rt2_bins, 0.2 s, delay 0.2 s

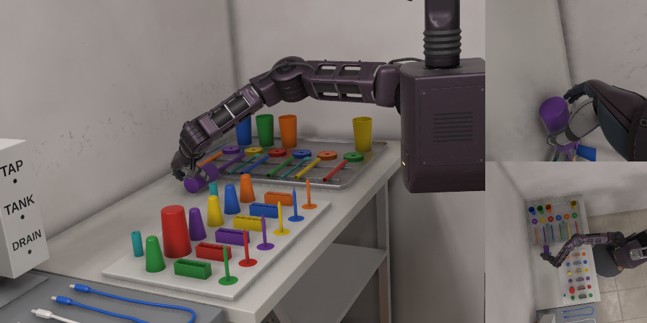R 631 -355 40, -23 -60 -76, 93 -36 0, 66, tips 13 0 105, 20 78 105, 5 79 105, -8 34 56, -18 33 50. Base. Camera 226 1197 555, 16 -94 -29, -99 -14 -9

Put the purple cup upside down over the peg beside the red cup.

0 128 128 127 128 128 128 84 128 130 128 128 126 128 128 126 128 128 128 128 128 128 128 128 128 128
